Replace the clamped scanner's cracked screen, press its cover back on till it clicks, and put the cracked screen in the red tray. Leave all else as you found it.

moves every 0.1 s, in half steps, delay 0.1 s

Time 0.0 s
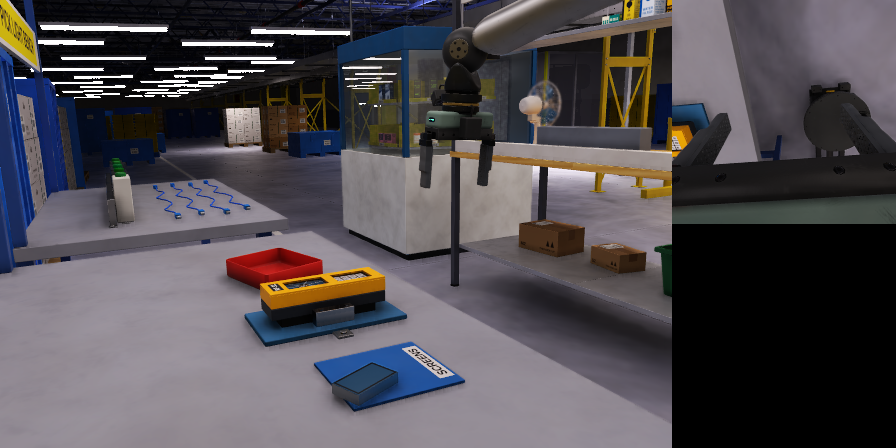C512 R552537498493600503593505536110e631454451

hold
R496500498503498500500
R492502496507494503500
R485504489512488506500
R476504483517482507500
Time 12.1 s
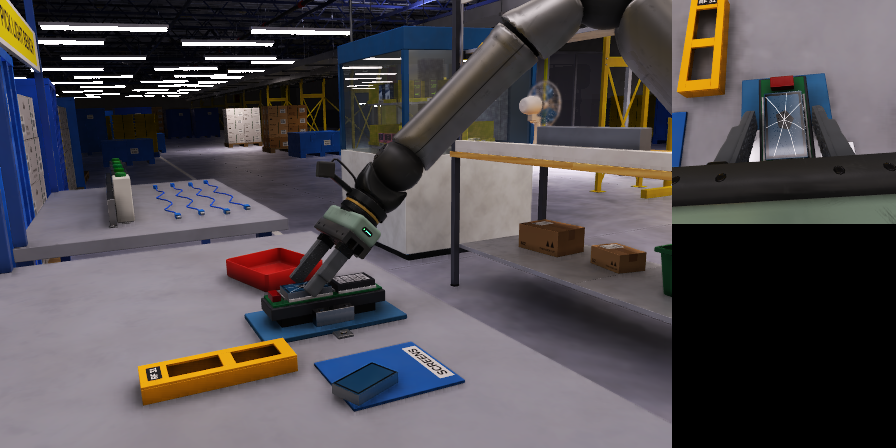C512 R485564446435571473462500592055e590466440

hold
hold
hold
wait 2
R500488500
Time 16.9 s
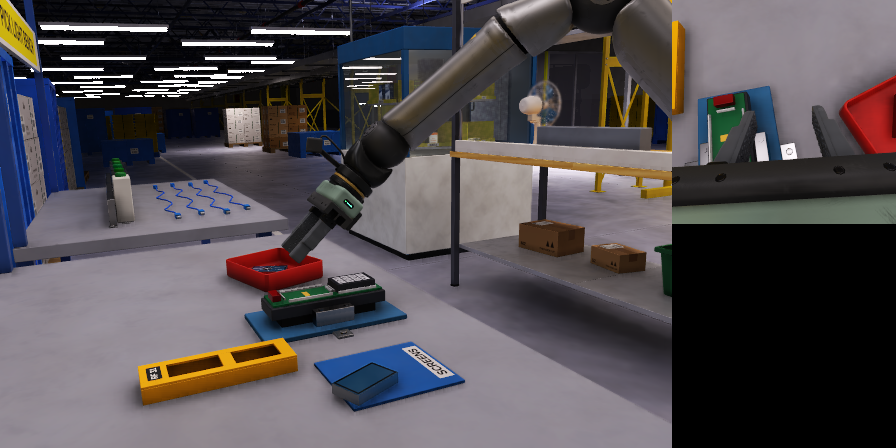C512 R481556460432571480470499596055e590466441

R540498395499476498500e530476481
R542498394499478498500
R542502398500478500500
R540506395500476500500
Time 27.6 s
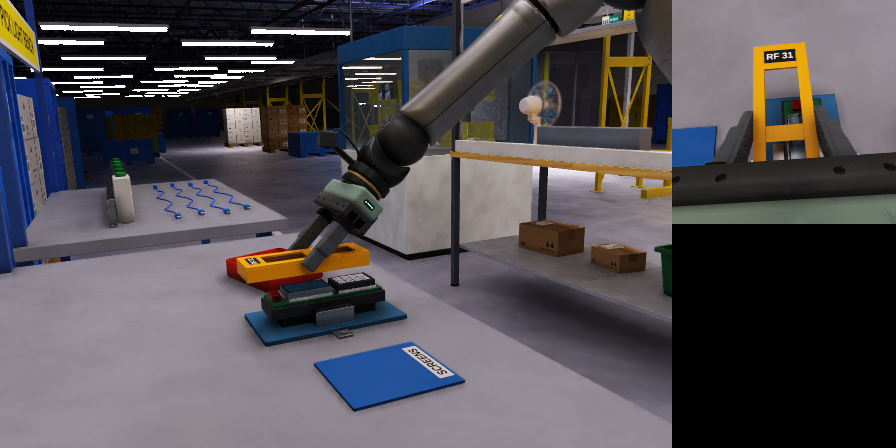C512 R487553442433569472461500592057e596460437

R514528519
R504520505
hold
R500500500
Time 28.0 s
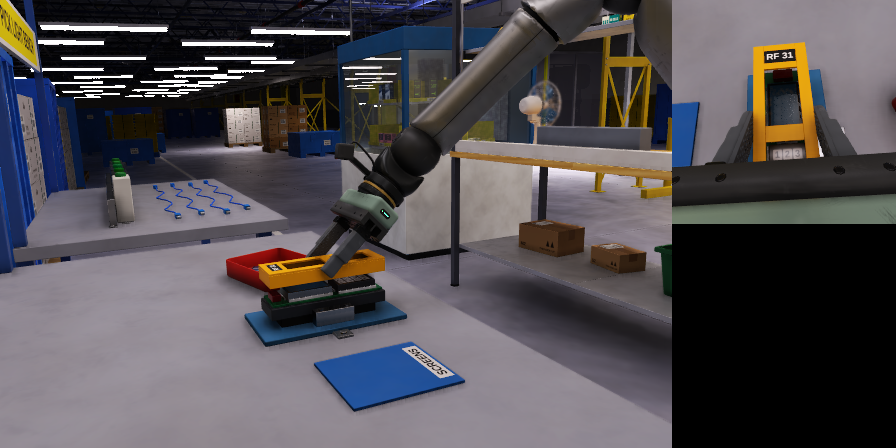C512 R491558448433569472461500592057e597461440

hold
R500502500
R500512500
R499524498
R499528498
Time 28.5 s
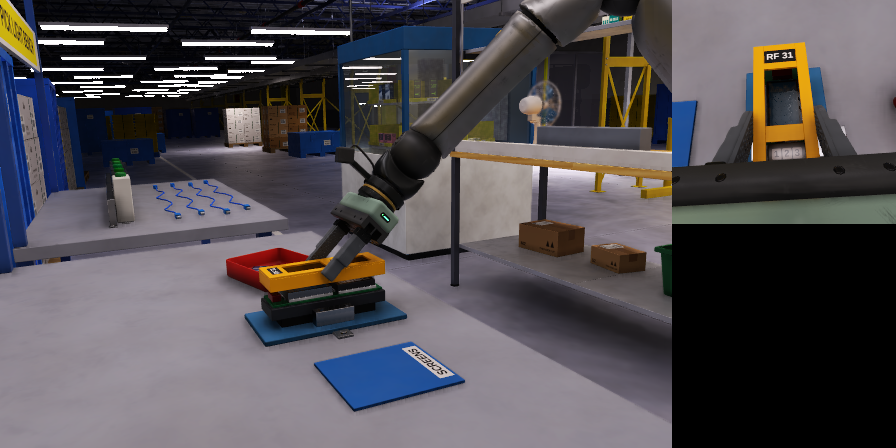C512 R491560448433569472461500592057e596462441

R500526500
R501524502
R500522500
R500518500
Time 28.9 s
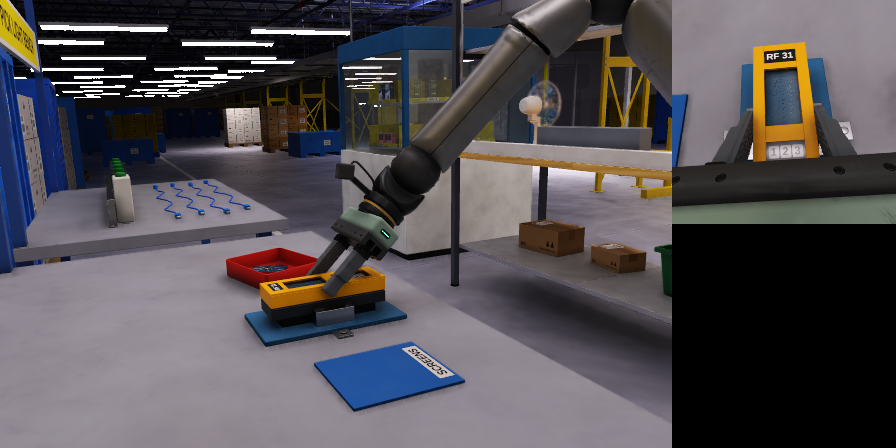C512 R491565448433569472461500592057e594464443

R500526500
R500526500
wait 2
R500518500
R500512500
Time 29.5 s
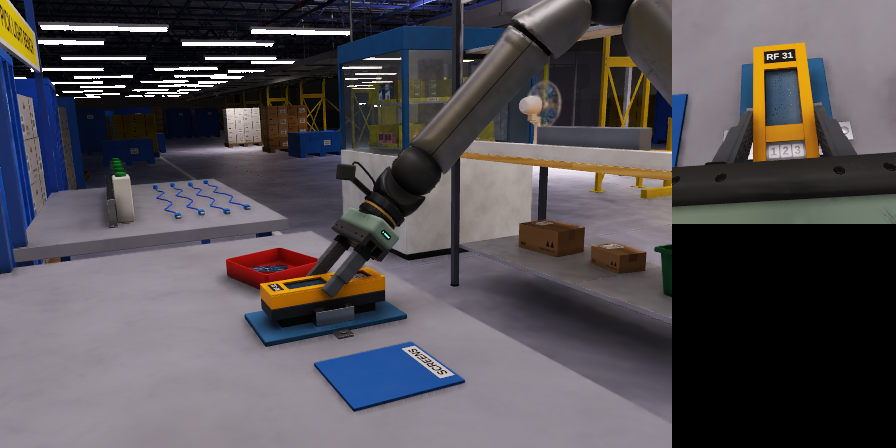C512 R491566448433569472461500592057e594464444

R500504500
R500498500
hold
hold
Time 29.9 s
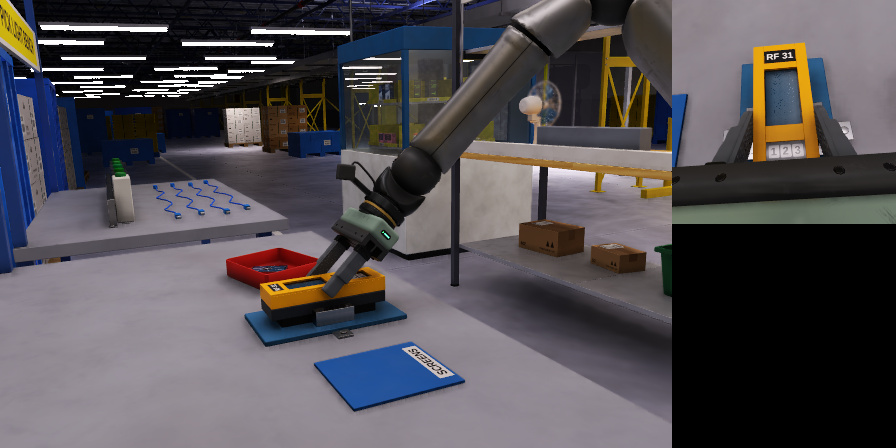C512 R491566448433569472461500592057e594464443

R500498500499500498523
hold
R500500500
hold
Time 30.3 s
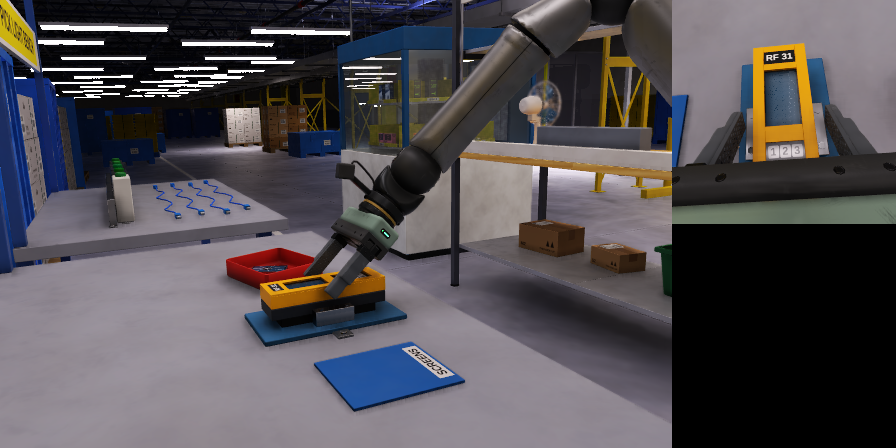C512 R491565448433569472461500592080e594464443

R500498500
R500490500
R502476499
R506454501
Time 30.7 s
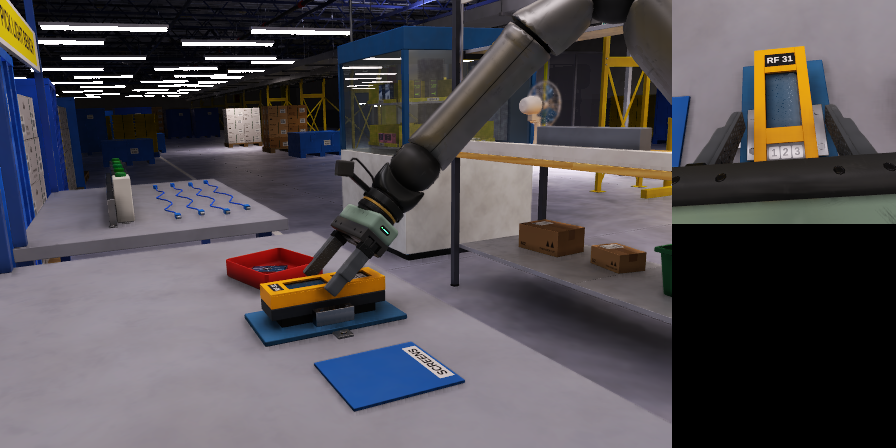C512 R491563448434569472461500592080e594464443

R511436505
R523432511
R532442514
R532464514
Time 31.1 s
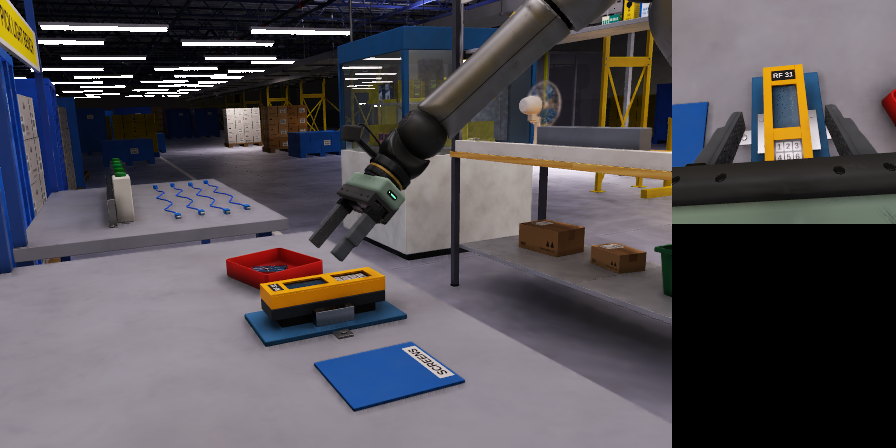C512 R495550450433569472461500592080e601458438

R524484510
R512496506
hold
hold
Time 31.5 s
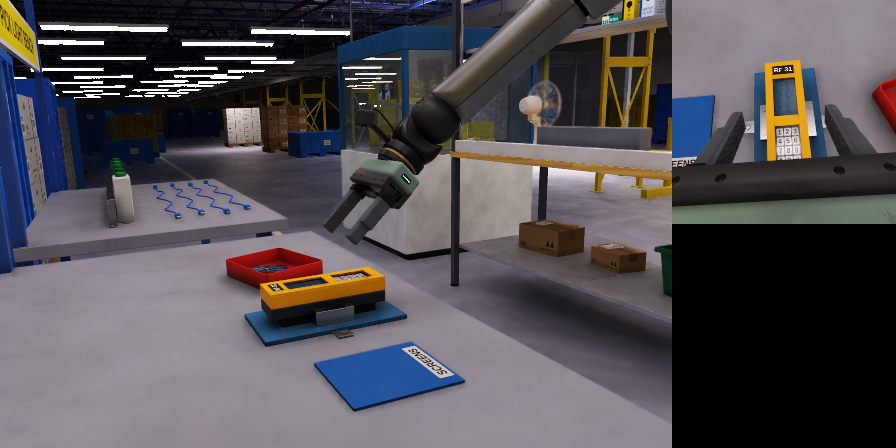C512 R499546451433569472461500592080e606455436

hold
hold
hold
hold
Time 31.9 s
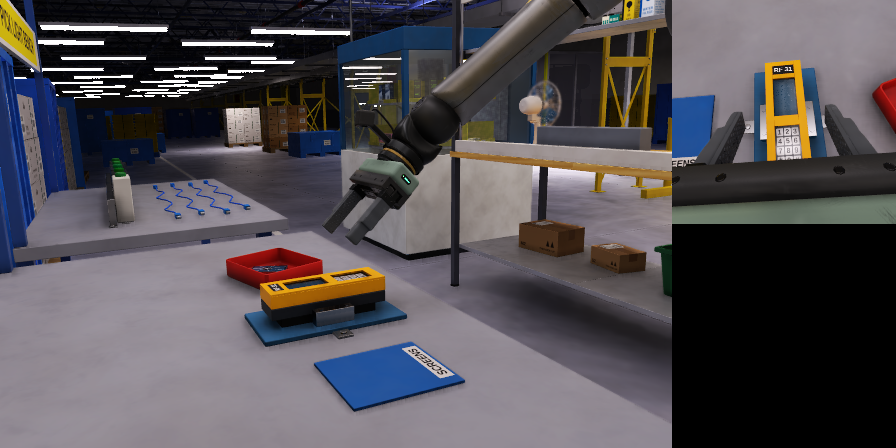C512 R499546451434569472461500592080e606455436

hold
hold
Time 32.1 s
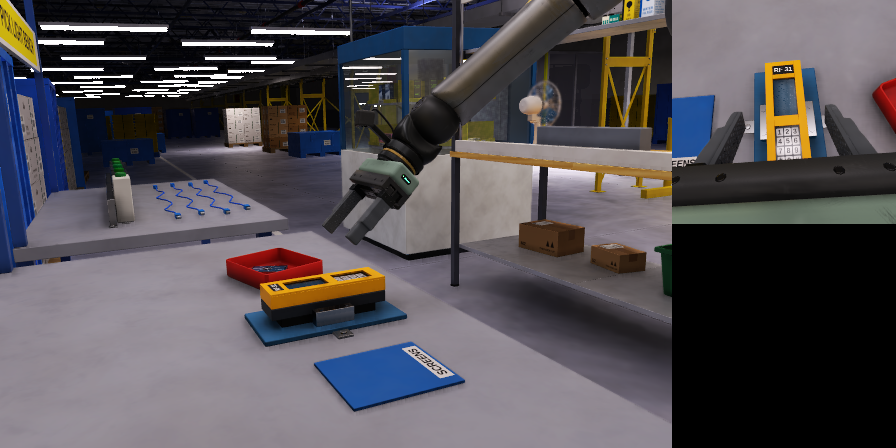C512 R499546451434569472461500592080e606455436

hold
hold
hold
hold
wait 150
done
